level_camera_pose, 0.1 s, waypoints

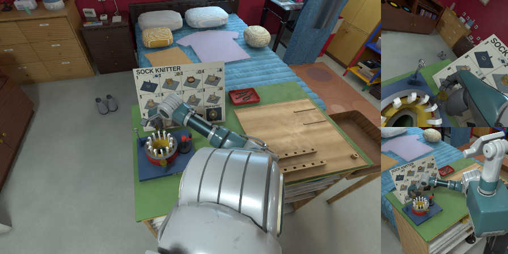R -146 646 539, -1 100 0, -63 -1 77, 21, tips 16 28 125, 25 64 126, 6 64 126, -10 42 56, -22 42 51. Base. Head -70 50. Camera 742, 0 77 64, 100 0 0
R464661385499600500437499577021t500500500i500500500m500500500r500500500l500500500 B500500500 E500500

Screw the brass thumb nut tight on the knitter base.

R464661385500600500424500564021t500499500m500501500r500499500l501499501
